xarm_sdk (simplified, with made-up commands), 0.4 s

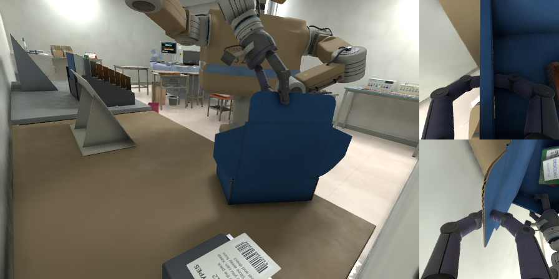R 506 -91 276, 45 43 -79, -87 -2 -50, 0, tips 0 -7 145, 0 7 146. L 435 54 9, 57 6 -82, 5 -100 -4, 4, tips 0 12 129, 0 -9 130. Base. Camera 928 -316 352, -91 16 -38, 14 99 8
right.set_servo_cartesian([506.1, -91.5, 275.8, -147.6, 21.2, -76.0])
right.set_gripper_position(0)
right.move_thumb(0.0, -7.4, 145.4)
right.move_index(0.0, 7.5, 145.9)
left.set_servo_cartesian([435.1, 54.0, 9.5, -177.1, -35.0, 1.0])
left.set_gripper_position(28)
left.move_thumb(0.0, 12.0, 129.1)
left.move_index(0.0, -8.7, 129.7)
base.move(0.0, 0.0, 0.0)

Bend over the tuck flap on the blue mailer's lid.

right.set_servo_cartesian([500.8, -91.0, 267.1, -127.9, 16.2, -69.4])
right.move_thumb(0.0, 13.7, 132.7)
right.move_index(0.0, -24.5, 125.9)
left.set_servo_cartesian([434.8, 53.6, 9.0, -177.1, -35.0, 0.9])
left.set_gripper_position(1)
left.move_thumb(0.0, 0.0, 121.0)
left.move_index(0.0, 11.3, 115.7)
